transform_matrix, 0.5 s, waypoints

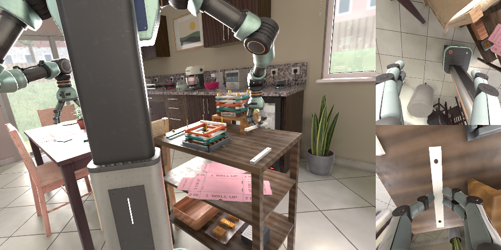R 289 -595 80, 0 -1 -100, 88 47 -1, 13, tips 0 -16 145, 12 15 147, -12 15 147. L 258 299 220, 0 0 -100, 0 -100 0, 126, tips 0 75 145, 12 -74 147, -12 -74 147. Base. Camera -712 -156 385, 96 -7 -26, -10 -99 -9
right matrix: -0.474 0.880 -0.001 0.289 0.880 0.474 -0.008 -0.595 -0.007 -0.005 -1.000 0.080; gripper: 0.013; thumb: 0.000 -0.016 0.145; index: 0.012 0.015 0.147; middle: -0.012 0.015 0.147
left matrix: 1.000 0.002 -0.002 0.258 0.002 -1.000 0.001 0.299 -0.002 -0.001 -1.000 0.220; gripper: 0.126; thumb: 0.000 0.075 0.145; index: 0.012 -0.074 0.147; middle: -0.012 -0.074 0.147
base: 0.000 0.000 0.000

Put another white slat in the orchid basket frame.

right matrix: 0.084 0.996 -0.004 0.266 0.997 -0.084 0.000 -0.462 0.000 -0.004 -1.000 0.138; gripper: 0.000; thumb: 0.000 -0.004 0.141; index: 0.012 0.006 0.144; middle: -0.012 0.006 0.144
left matrix: 1.000 0.002 -0.002 0.259 0.002 -1.000 0.001 0.299 -0.002 -0.001 -1.000 0.220
